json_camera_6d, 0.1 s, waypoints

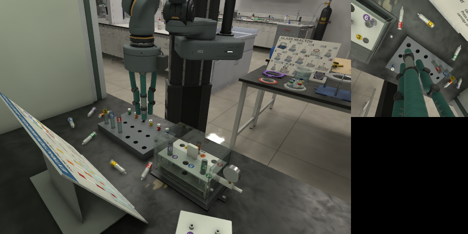R -97 -16 659, -4 88 48, -79 26 -55, 28. Camera 485, 5 -88 -48
{"arm": {"position": [-0.097, -0.016, 0.659], "rotation": [0.607, 0.403, -0.685, -0.793, 0.260, -0.551], "gripper": 0.028}}

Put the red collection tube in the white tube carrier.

{"arm": {"position": [-0.150, -0.041, 0.704], "rotation": [0.486, 0.440, -0.755, -0.873, 0.197, -0.447], "gripper": 0.028}}
